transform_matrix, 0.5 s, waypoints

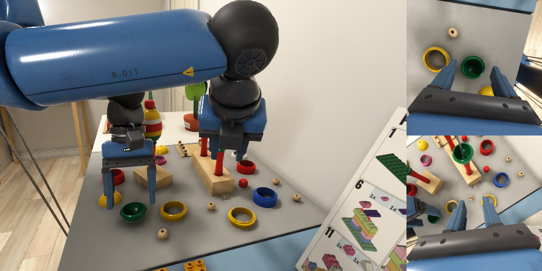R 516 -186 171, 23 53 -82, 92 -40 0, 35. L 340 -117 50, -2 -26 -97, -100 6 0, 71. Base. Camera 347 -536 339, 31 89 -34, 95 -31 4
right matrix: 0.325 0.918 0.226 0.516 0.752 -0.396 0.528 -0.186 0.574 -0.002 -0.819 0.171; gripper: 0.035
left matrix: -0.057 -0.998 -0.019 0.340 -0.964 0.061 -0.257 -0.117 0.258 0.004 -0.966 0.050; gripper: 0.071
base: 0.000 0.000 0.000

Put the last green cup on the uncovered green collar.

right matrix: 0.325 0.918 0.225 0.516 0.752 -0.396 0.528 -0.186 0.574 -0.002 -0.819 0.171
left matrix: -0.054 -0.998 -0.018 0.339 -0.964 0.057 -0.259 -0.116 0.259 0.003 -0.966 0.024
